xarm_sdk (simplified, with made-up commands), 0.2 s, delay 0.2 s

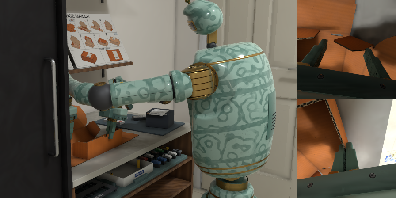R 495 108 64, 6 25 -97, -99 17 -2, 3. L 648 227 86, 10 0 -100, 98 -20 9, 75. Base. Camera -242 1448 544, 38 -90 -21, -92 -39 1
right.set_servo_cartesian([495.3, 107.9, 64.2, -178.9, 14.9, -99.5])
right.set_gripper_position(21)
left.set_servo_cartesian([647.8, 226.9, 85.7, 174.6, -1.1, 78.8])
left.set_gripper_position(581)
base.move(0.0, 0.0, 0.0)

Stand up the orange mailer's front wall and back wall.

right.set_servo_cartesian([496.6, 107.6, 56.7, -178.9, 14.3, -100.7])
right.set_gripper_position(0)
left.set_servo_cartesian([614.2, 237.4, 85.8, 180.0, -1.1, 80.4])
left.set_gripper_position(531)
